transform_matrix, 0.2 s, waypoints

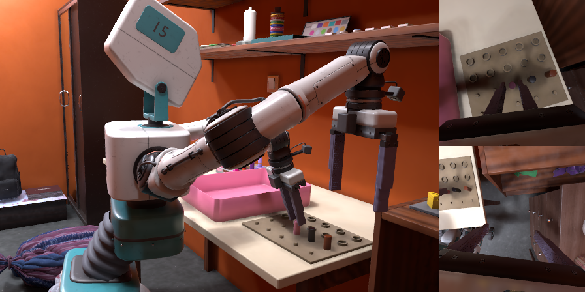R 389 -470 246, 0 0 -100, 0 -100 0, 128. L 472 -108 57, 34 3 -94, 9 -100 0, 34. Base. Camera -87 -1075 463, 30 94 -17, 95 -30 2
right matrix: 1.000 -0.001 0.000 0.389 -0.001 -1.000 0.001 -0.470 0.000 -0.001 -1.000 0.246; gripper: 0.128
left matrix: 0.936 0.089 0.339 0.472 0.084 -0.996 0.028 -0.108 0.340 0.002 -0.940 0.057; gripper: 0.034
base: 0.000 0.000 0.000

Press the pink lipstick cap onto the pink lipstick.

left matrix: 0.936 0.088 0.340 0.472 0.084 -0.996 0.026 -0.108 0.341 0.004 -0.940 0.037
